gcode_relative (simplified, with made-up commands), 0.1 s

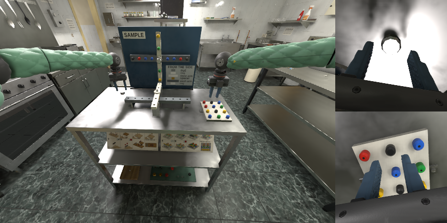R 787 -291 76, 0 0 -100, -3 -100 0, 32. L 941 364 46, 0 0 -100, -23 97 0, 53. Camera 151 1 430, 80 1 -61, 1 -100 0

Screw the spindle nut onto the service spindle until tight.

T1 G91 G1 X0.0 Y0.1 Z0.0
T2 G91 G1 X-0.3 Y0.1 Z-8.6
